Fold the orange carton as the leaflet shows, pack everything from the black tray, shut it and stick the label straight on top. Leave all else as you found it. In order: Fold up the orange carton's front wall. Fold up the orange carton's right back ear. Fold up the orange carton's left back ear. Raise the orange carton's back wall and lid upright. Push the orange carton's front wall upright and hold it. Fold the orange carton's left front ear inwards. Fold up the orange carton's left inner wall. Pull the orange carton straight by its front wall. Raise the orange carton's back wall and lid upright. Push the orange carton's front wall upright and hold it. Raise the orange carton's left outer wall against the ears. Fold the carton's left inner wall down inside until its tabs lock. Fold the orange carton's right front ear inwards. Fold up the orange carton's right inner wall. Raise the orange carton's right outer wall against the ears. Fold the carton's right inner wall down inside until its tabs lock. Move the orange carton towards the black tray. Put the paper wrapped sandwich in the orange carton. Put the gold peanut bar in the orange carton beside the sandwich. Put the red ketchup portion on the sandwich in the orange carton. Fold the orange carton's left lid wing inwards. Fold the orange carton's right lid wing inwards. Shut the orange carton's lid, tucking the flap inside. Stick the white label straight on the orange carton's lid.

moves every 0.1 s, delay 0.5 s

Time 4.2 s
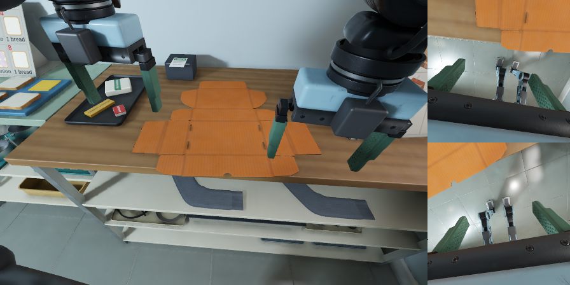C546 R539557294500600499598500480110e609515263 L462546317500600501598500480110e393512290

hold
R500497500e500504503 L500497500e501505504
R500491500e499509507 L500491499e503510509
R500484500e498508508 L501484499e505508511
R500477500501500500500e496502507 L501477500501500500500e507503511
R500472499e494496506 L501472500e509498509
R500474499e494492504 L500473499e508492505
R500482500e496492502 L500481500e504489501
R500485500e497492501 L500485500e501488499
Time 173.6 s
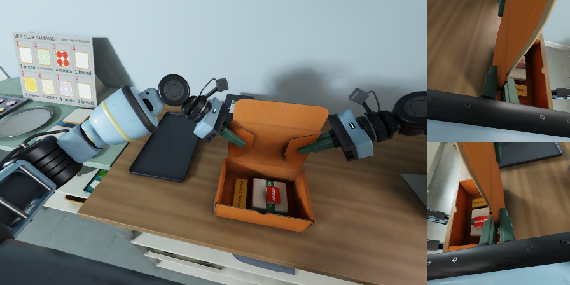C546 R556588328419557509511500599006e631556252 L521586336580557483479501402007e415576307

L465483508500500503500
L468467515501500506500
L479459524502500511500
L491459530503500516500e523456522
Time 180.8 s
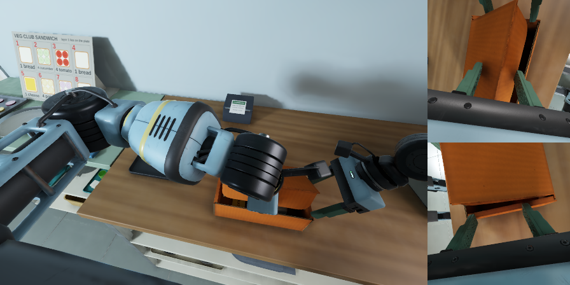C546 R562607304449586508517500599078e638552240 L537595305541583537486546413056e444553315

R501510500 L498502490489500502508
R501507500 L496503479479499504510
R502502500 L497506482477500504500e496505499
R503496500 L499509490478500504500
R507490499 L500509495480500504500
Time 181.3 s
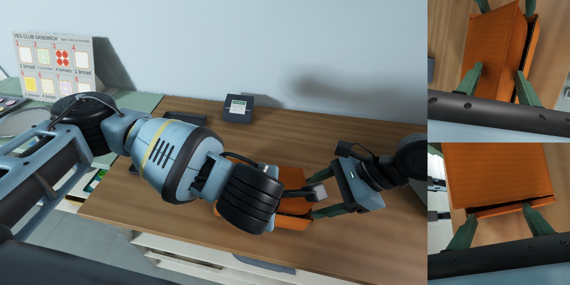C546 R562607304449586508517500599078e638552240 L537598303542579544486553416056e445555315

R512487498 L500509497483500503500
R509492498 L500509498489500501500
L500510499
R500500501 L500507500
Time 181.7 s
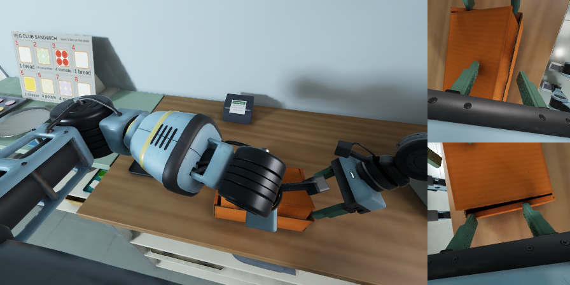C546 R562607304450586508517501599078e638552240 L535600297539589524485532406066e444557314

hold
hold
hold
hold
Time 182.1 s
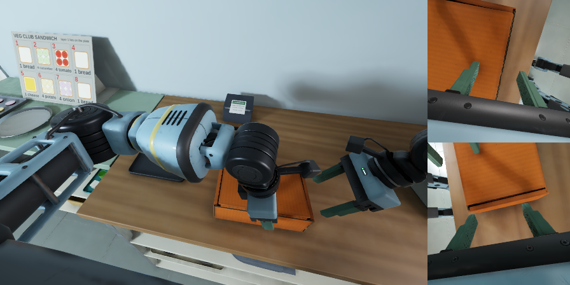C546 R565603303451587509517500599078e639550237 L535603296535594501484507402066e442561314

R503488499 L498488504
R505477500499500499460e502488497 L496474510
R503477504499499494460 L495466521
R500484509498499487460 L494467532502500501464
R497494515497499484472 L493474546511499501500
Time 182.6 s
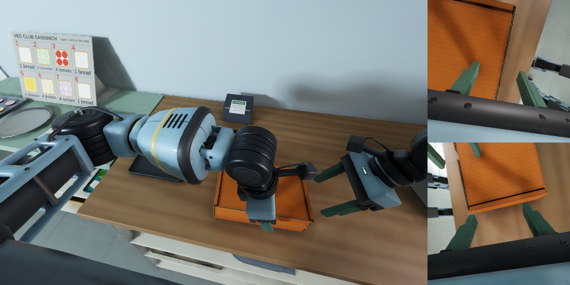C546 R565603303451587509517500599078e639550237 L535605296535594501484507402066e442562314

R494503519497499483500 L493483557521498501500
R493509519497499483500 L493491561525497501500e491482501
R493508517498499485500 L492493562526497501500
R495505510499500490500 L490494562527498501500
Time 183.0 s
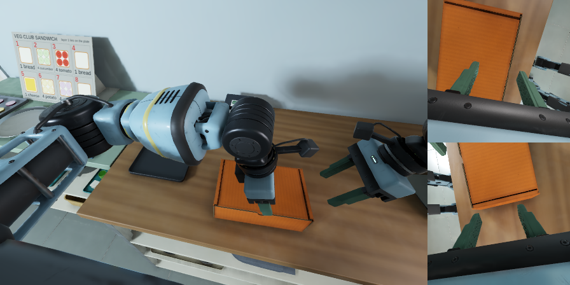C546 R567595305457590508516500599056e639546238 L533593303535594502484508402066e440557315

L488496561527498501500
L484498559527497500500
L482500557528497500500e485504499
R500501500 L485504556527498501500e491508499
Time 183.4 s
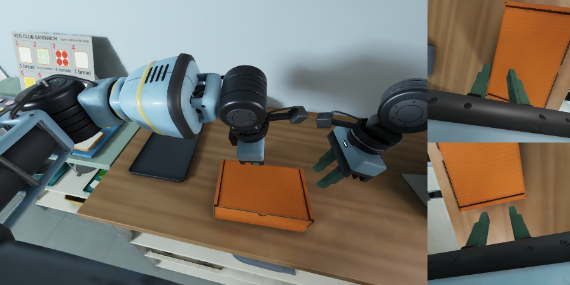C546 R564596312481598503514500599035e631542253 L530586327533589531487537408030e436548315

L492507554525498501500e499514499
L499510548520499500500e507515500
L505511540514499500500
L507511531
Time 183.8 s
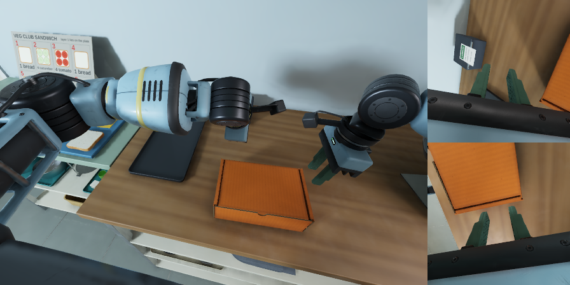C546 R564597314487599503515499599035e627540259 L523584354529570565490570429030e431547315

L507509523502500500500
L505506512
hold
L501501499
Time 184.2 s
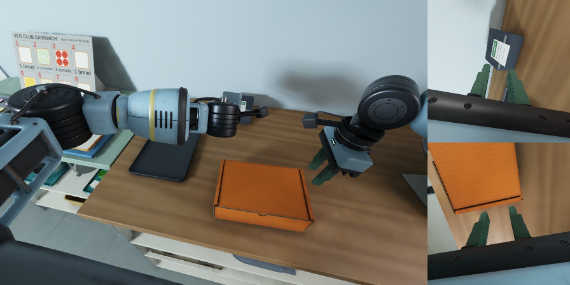C546 R564597314487599503514499599035e627540258 L520588377526546585490589455030e431551315

hold
hold
hold
L501501500
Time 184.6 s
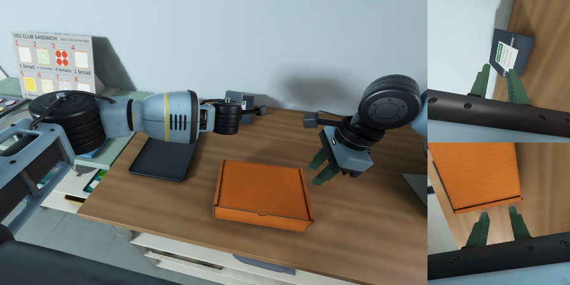C546 R564597314486599503514499599035e627540258 L522590385525543587490590459030e436555315

hold
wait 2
L502514504499506496500
L504527510499512493500
L503528516499511494500
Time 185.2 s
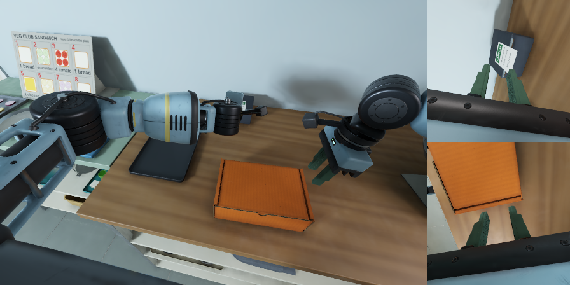C546 R564597314486599503514499599035e627540259 L522591385525543587490590459030e436555315

L504521519499508496500
L505513518499505498500
L504506515e510499500
L502501509e507497500
L500500503e502499500
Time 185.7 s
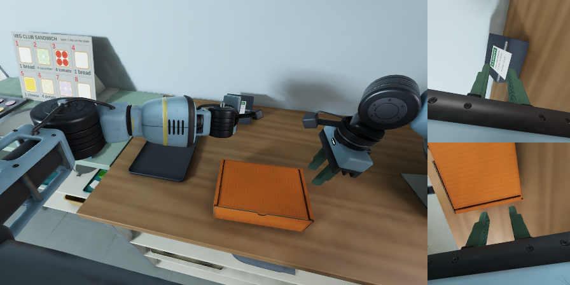C546 R564597314486599503514499599035e627541259 L523597387535542584491591459030e434559314

Le499500500
L499500500500500500470
hold
hold
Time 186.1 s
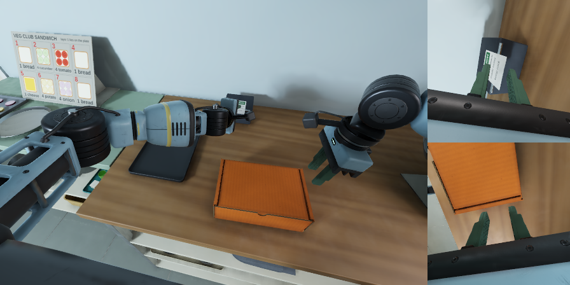C546 R564597314486599503514499599035e627540258 L525603395543541581491591458030e436562314

hold
hold
hold
L499495495
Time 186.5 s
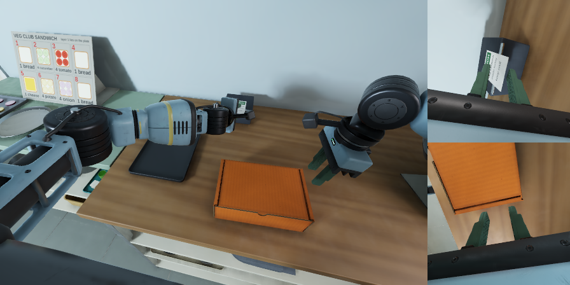C546 R564597314486599503514499599035e627541259 L525603395543541581491591458026e437562314

L498486490
L496475485
L496470478
L494471468
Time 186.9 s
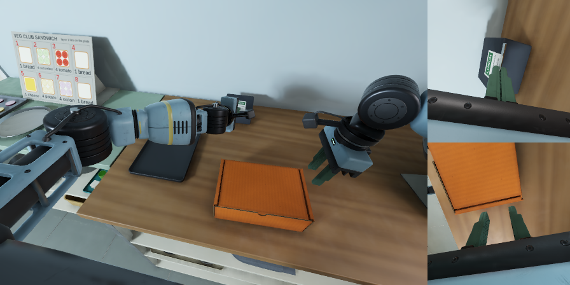C546 R564597314486599503514499599035e627541259 L525602396543540581492591459000e437562314

L492476460e477485499
L493484453e481489498
L499491451500499500500e491496499
L517495458e512500502
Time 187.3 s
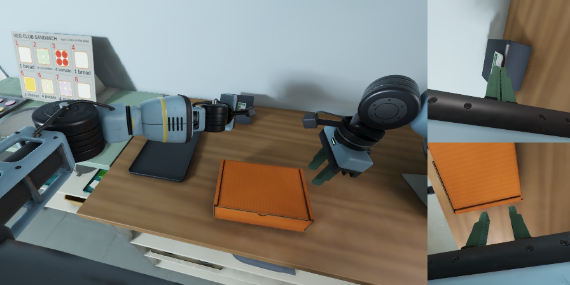C546 R564597314486599503514499599035e627541258 L524596392543541581492591459000e433558314

L532497466500499500500e530502504
L525498461e526502502
L507502451500498500500e513504501
L494502448e506505500
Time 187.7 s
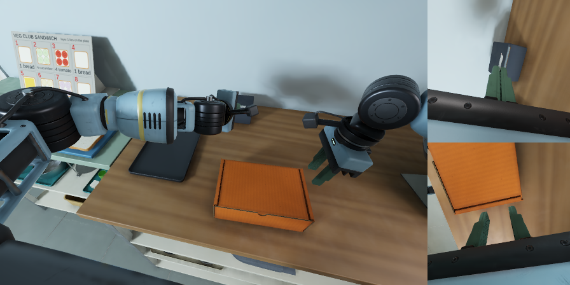C546 R564597314486599503514499599035e627541259 L521585372543541581491591459000e423552314

L490503448500499500500e504506500
L489502449500499500500e507506499
L491503448500498500500e514509499
L499503450e526510499
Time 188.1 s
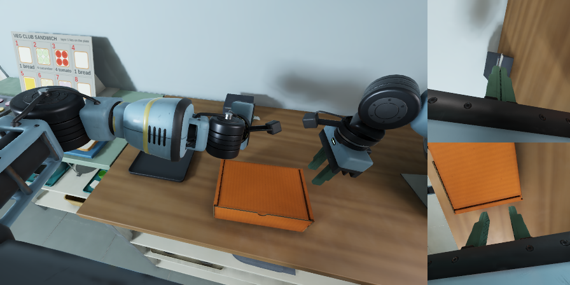C546 R564597314486599503514499599035e626541258 L530584356542541581492591458000e431553315

L508506453e537512497
L519507464500499501500
L528507476
L528507485500499500500
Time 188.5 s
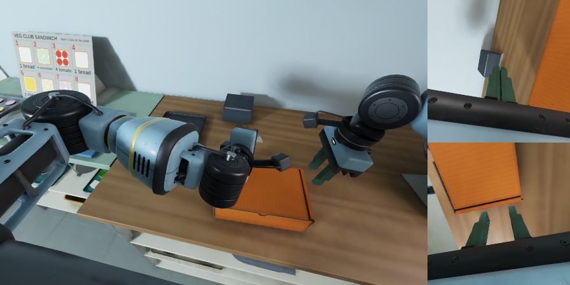C546 R564597314486599503514499599035e627541259 L527585333540541582493591458000e433555315

L523505491
L513503496
hold
hold
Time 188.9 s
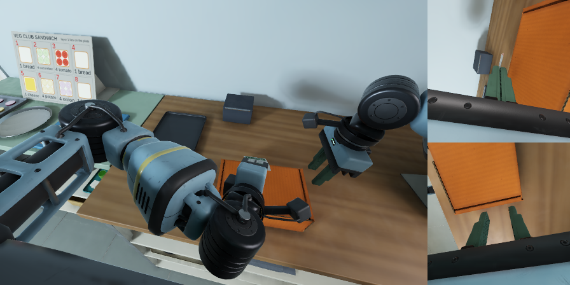C546 R564597314486599503514499599035e627541259 L530587313539541583494591458000e447560314

hold
hold
hold
L499508497
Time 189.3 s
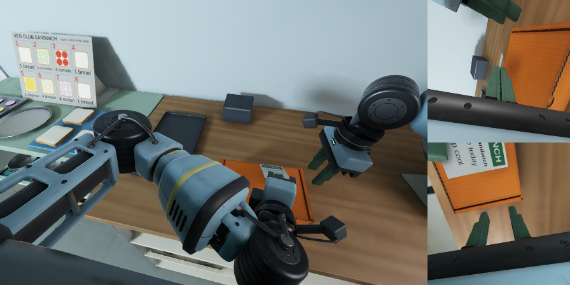C546 R564597314486599503514499599035e627541259 L540589309537541583494590458000e459563311

L499515494
L499516494e504506498
R497500500 L499515494
R481501503499500498500e487495515 L499514494
R464502506499500495500e473492529 L499514494
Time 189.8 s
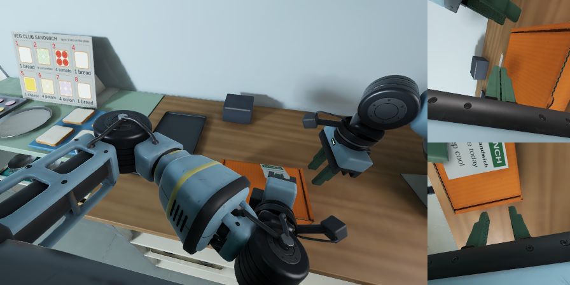C546 R564597314486599503514499599035e627541259 L540589309538541583494590458000e459563311

R457503507499500494500e466494533 L498512496
R458504507499500494500e466496530 L499509496
R466509505499500495500e467499526 L500505497
R475514504499500496500
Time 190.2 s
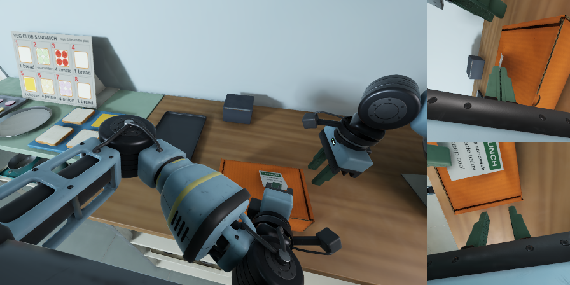C546 R562597314487599502515500599035e624540261 L540596306538541583494591458000e460567310

R486515503500500497500 L500500500
R495517501500500498500
R499515500
R500511499
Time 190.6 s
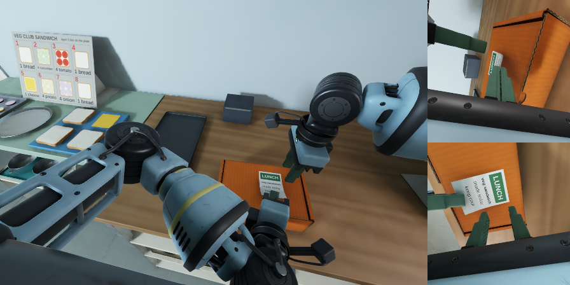C546 R546598316495600501514500599035e613538272 L540601304538541583494590458000e461569309

R500507500
hold
hold
L500497497501501500514
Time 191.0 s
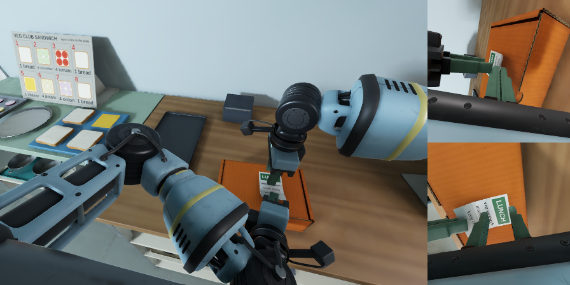C546 R539605318500600500514500599035e605540278 L539602304538541583494590458000e461569309

L499497494
L499499494
L499500495
L499498497
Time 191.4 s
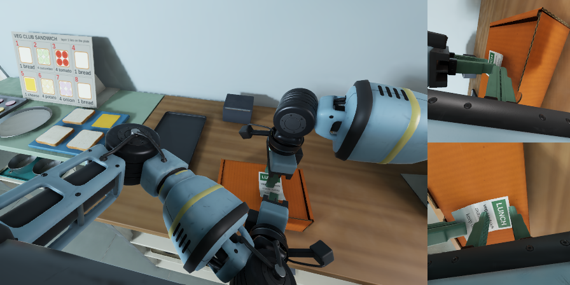C546 R539607318499600500514501599035e605542278 L539602304538542583494590457000e461570309

R501502500 L499495495
R501495500 L499493489
R501488498 L496493485
R499489490 L486494490496500500500
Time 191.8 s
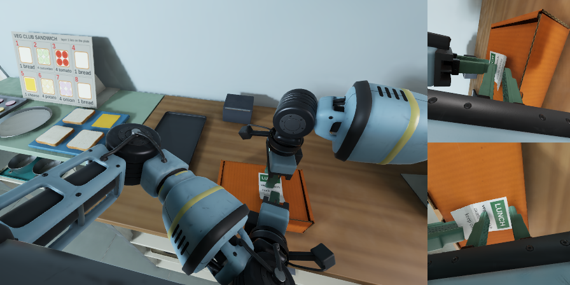C546 R539607318500600500514500599035e605542278 L539601302538541583494590458014e462570309

R497497483 L475496498490500501500
R498509488 L468498503484500502500
R499517497e500505501 L466499503479501502500e453501509
R500513501 L466499504477501502500e448499507
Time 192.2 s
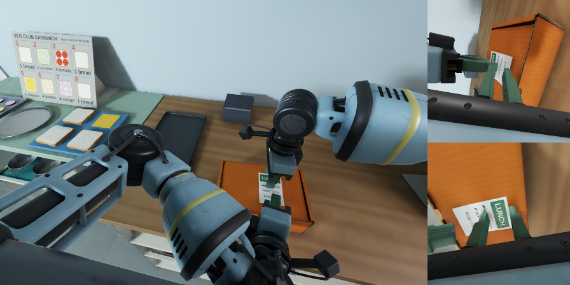C546 R539606317500600500514500599035e605541278 L539599299538541583494590458014e463570308

R500504501 L466498505478500502500
R500496501 L466498506478500502500
R500488499 L467498505477501502540
R499488489 L467497505477501502540
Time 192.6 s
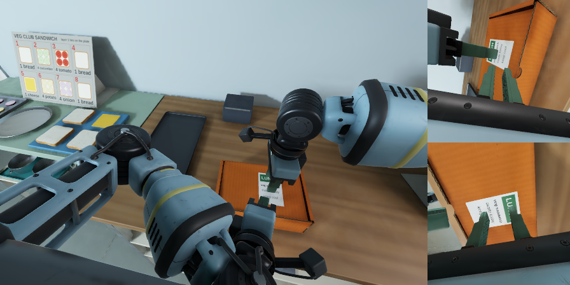C546 R538605313500600500514500599035e607541277 L529597297538553576492584446014e454571310

R497496479 L467497504477500503540
R497509484 L468496506477500503540
R499517496 L469495509478501502531
R500513501 L470495512477501502500
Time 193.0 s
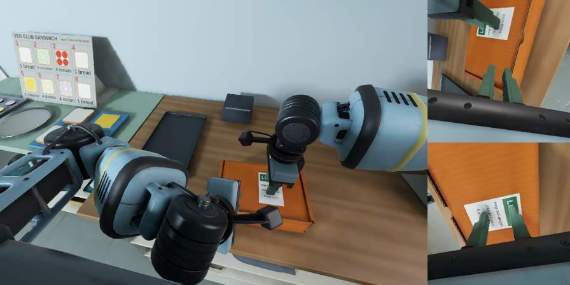C546 R538607313500600500514500599035e606541277 L514596299537576553490560421014e430570311

R500505501 L471494514478501502500
L472494516486500501500
L473494519494500500500
L474494519
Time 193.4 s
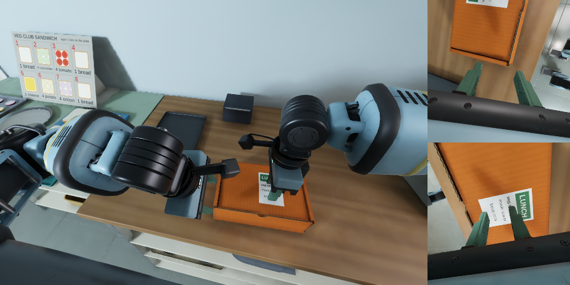C546 R537605307500600500514500599035e608540276 L499594302535591523487530405063e409568307

L478495517e483491490
L487498510
L496499504
hold
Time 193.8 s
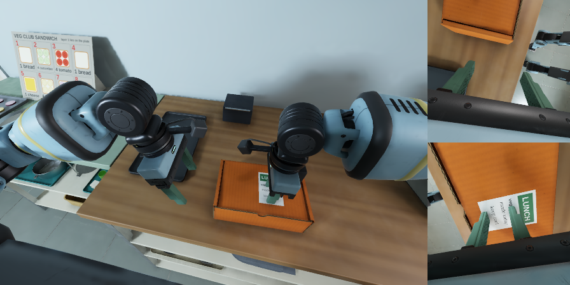C546 R537607307500600501514499599035e608541276 L486591308534594496486501401080e395565301

hold
hold
hold
L500501501
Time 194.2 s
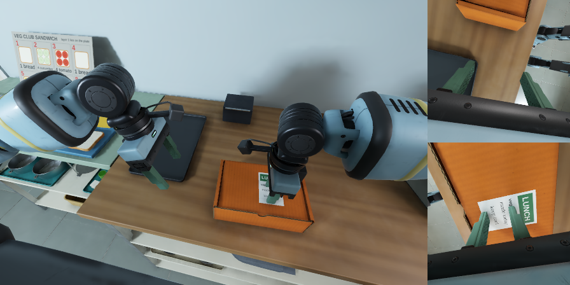C546 R537607307500600501514499599035e608541276 L476589314534594495485501401080e388562297

L500500502
hold
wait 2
R501492500
R504480499
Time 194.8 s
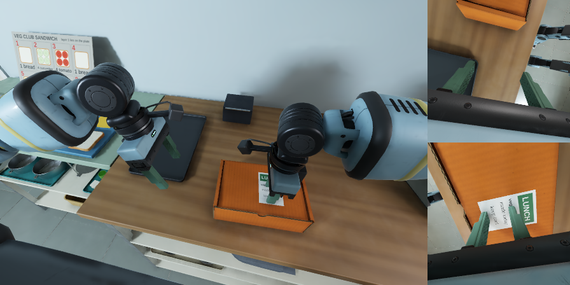C546 R537607307500600501514499599035e608541276 L476589315534594495485501401080e388562297

R514470498e511482490 L500500500
R525470495500500500540
R537479492500500503540
R545490492501500507540
R548496491501500509527
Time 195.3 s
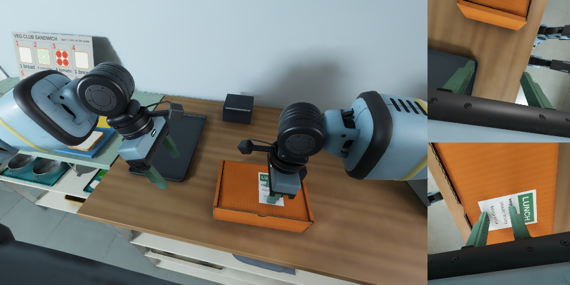C546 R538606307500600500514500599035e608541276 L476589315534594495485500401080e388562297

R548497490501500510500e539509450
R547497491502500511500e534507447
R546497491502500511500
R543498492501500510500
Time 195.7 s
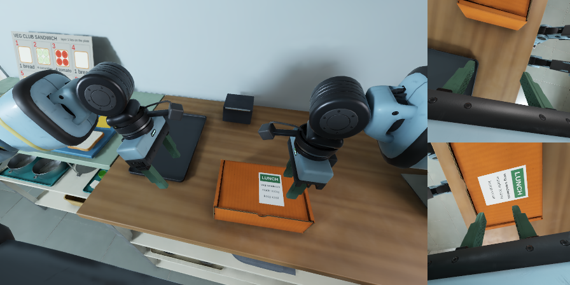C546 R548594305498600501514500599053e618535268 L476589315534594495485501401080e388562297

R539498493501500509500
R533498494501500507500
R526498495501500505500
R514499497500500503500
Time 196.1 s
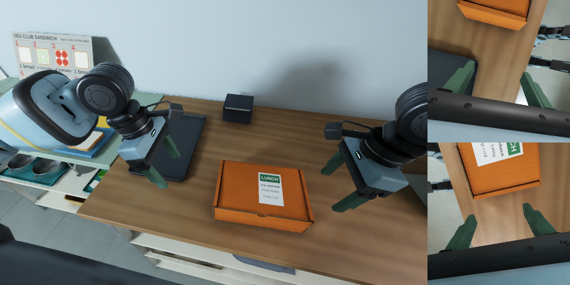C546 R569593301482598503515500599080e635539246 L476589315534594495485501401080e388562296

hold
hold
hold
hold
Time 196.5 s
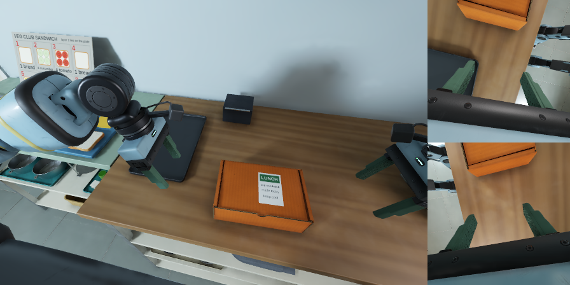C546 R587592298469595505515500599080e642543228 L476590315534594495485500401080e388563297

hold
hold
hold
hold
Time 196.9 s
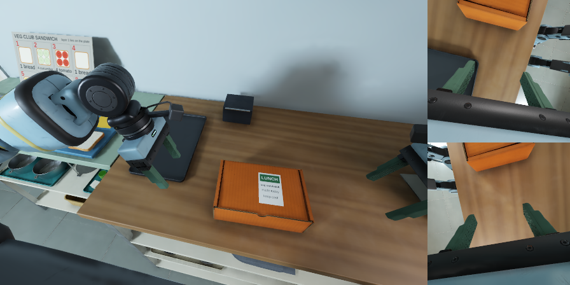C546 R590592297466594505515500599080e643544225 L476590315534594495485500401080e388563296

hold
hold
hold
hold
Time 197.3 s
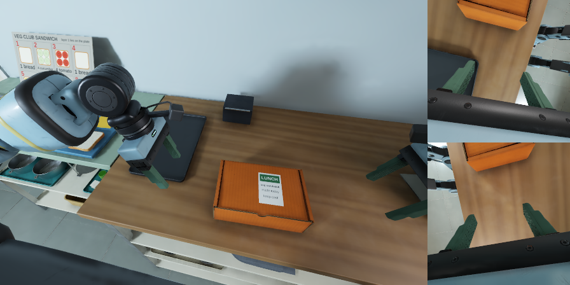C546 R590592297466594505515500599080e643544225 L476590315534594495485500401080e388563297

hold
hold
hold
hold
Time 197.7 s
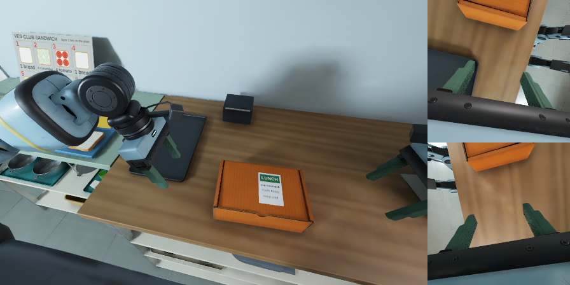C546 R590592297466594505515500599080e643544225 L476590315534594495485500401080e388563297

done
